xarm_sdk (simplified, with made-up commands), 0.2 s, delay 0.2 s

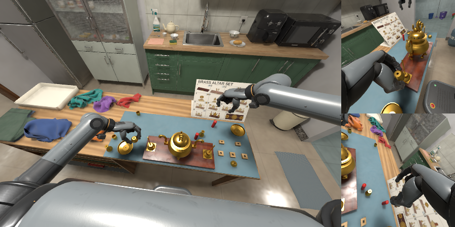R 539 -232 318, -1 -1 -100, 70 71 -1, 28, tips 16 16 123, 26 77 124, 6 44 75, -13 40 66. L 363 232 197, -28 -30 -91, -74 67 1, 31, tips 16 -21 123, 25 -68 125, 6 -69 125, -13 -42 57. Base. Camera 123 9 772, 60 7 -80, 11 -99 0
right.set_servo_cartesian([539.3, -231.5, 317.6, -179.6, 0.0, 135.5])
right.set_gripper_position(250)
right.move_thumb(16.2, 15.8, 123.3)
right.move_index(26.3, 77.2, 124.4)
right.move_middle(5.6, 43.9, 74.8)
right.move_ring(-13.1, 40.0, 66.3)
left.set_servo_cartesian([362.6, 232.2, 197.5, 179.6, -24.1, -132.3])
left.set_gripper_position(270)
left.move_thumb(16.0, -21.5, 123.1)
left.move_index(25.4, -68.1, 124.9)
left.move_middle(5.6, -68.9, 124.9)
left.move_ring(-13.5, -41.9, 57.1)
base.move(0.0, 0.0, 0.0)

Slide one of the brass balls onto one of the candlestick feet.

right.set_servo_cartesian([539.7, -231.7, 317.2, -179.5, -0.1, 135.5])
right.move_thumb(16.3, 15.9, 123.3)
right.move_index(26.1, 77.3, 124.4)
right.move_middle(5.6, 43.9, 74.9)
right.move_ring(-13.2, 40.0, 66.4)
left.set_servo_cartesian([393.4, 197.3, 224.4, 179.7, -24.4, -136.8])
left.set_gripper_position(140)
left.move_thumb(19.0, -38.5, 120.1)
left.move_index(24.4, -60.1, 123.1)
left.move_middle(5.6, -60.9, 122.3)
left.move_ring(-13.4, -42.5, 56.5)
